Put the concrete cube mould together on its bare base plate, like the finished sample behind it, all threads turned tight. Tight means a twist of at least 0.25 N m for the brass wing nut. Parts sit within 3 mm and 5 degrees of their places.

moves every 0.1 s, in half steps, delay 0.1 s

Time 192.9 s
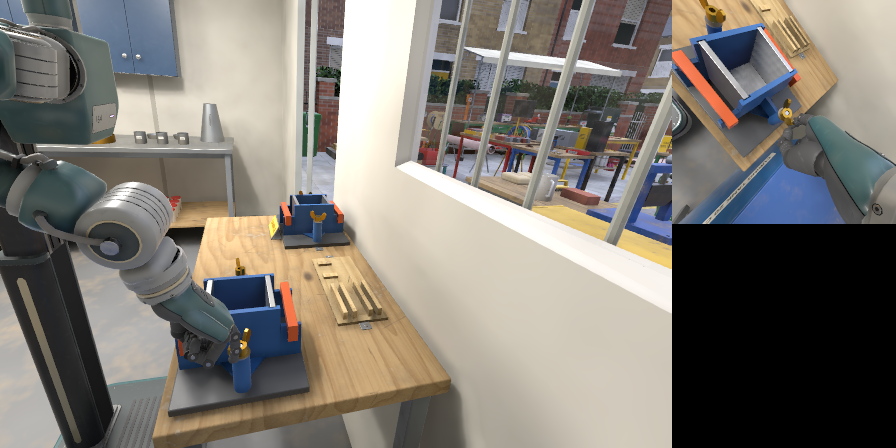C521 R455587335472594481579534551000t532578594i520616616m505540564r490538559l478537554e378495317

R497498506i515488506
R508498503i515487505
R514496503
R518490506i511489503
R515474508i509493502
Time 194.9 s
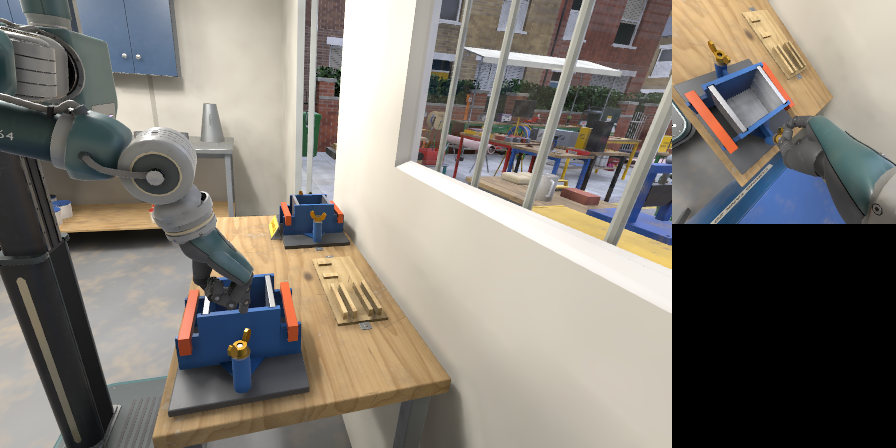C521 R457574354472594480577534554000t532578594i529610622m505540564r490538559l478537554e381495318

R473506632
R473506630
R473506628500500500500
R474508618
R478510602e562510522
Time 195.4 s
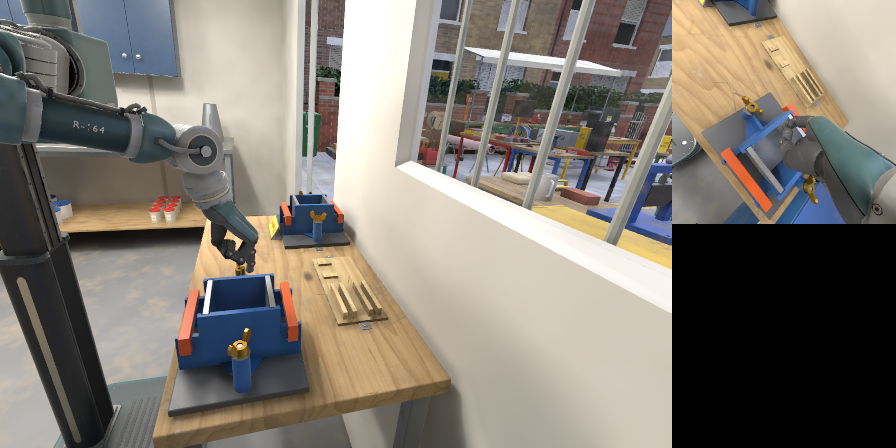C521 R451576386472594480577534554000t532578594i529610622m505540564r490538559l478537554e395498322

R483516575e552506521
R489518547
R492512521
R493504507
R496500502
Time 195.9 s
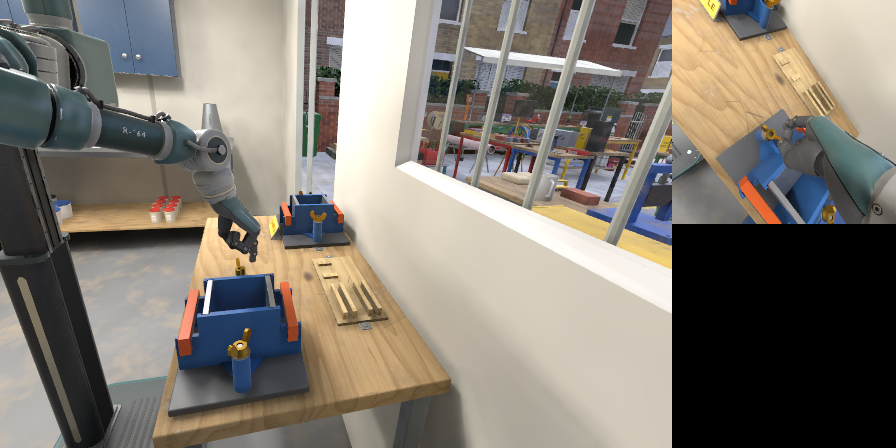C521 R449579397472594480577534554000t532578594i529610622m505540564r490538559l478537554e403500326

hold
hold
hold
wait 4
R494510499
R492520499
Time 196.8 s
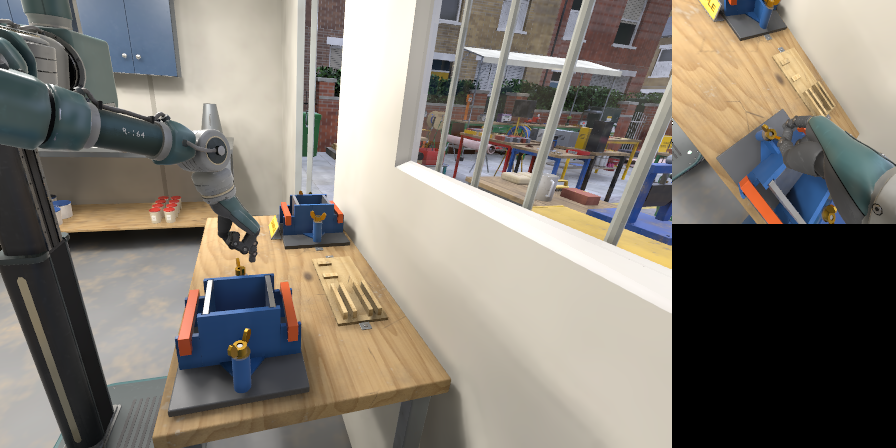C521 R448580397472594480577534554000t532578594i529610622m505540564r490538559l478537554e403500326

R492528497
R496526496
R495520489
R494510483
R484504476
